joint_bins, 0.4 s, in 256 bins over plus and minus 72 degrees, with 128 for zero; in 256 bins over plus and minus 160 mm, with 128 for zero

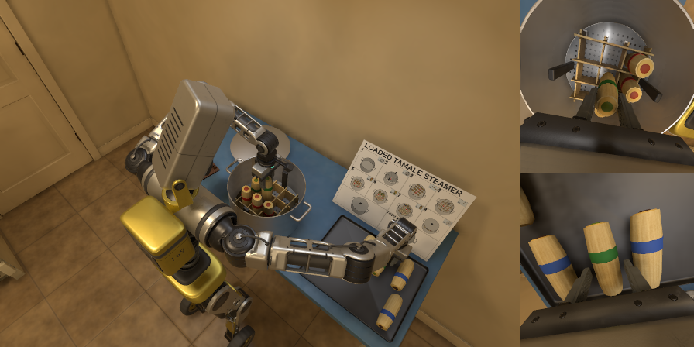R joints 92 60 -123 58 -71 65 -9, 471 -523 35, 0 0 -100, -2 100 0, 58. L joints 112 5 -103 99 110 -77 -1, 355 -49 200, 1 1 -100, -100 0 -1, 36. Torso joints 472. Base. Camera -181 -513 1109, 47 43 -77, 66 -75 -2

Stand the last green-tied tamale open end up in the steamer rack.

127 128 128 128 128 128 128 113 120 126 122 129 119 135 131 74 128 128 128 128
